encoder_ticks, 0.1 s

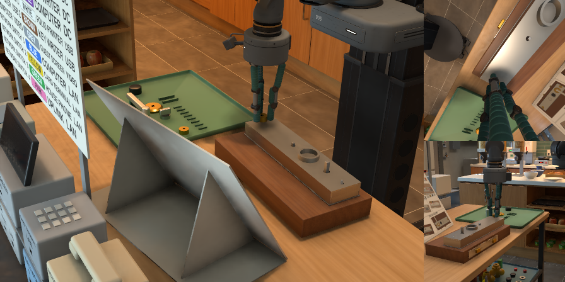R joints -7 -25 31 126 -7 26 -140, 472 176 920, 1 0 -100, 25 97 0, 23. Torso joints 813. Camera 1228 1229 1567, -44 -75 -49, -86 50 1
1974,1761,2405,3485,1971,2339,454,23,813

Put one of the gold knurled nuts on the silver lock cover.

1939,1817,2407,3494,1978,2325,754,13,812
